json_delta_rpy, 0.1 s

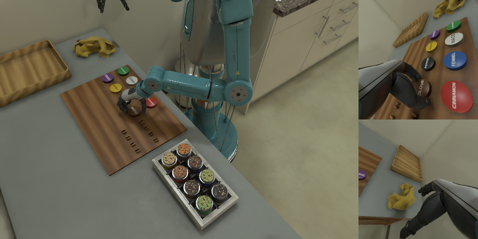R 429 -228 209, 0 0 -100, 100 0 0, 96, tips 15 -12 123, 21 106 124, 4 106 125. L 366 232 30, 0 0 -100, -96 27 0, 58, tips 15 -10 125, 21 -83 125, 4 -84 126. Base. Camera 266 938 841, -7 -61 -79, -99 12 0

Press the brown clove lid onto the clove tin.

{"left": {"position": {"x": -0.1, "y": -0.3, "z": -1.9}}}
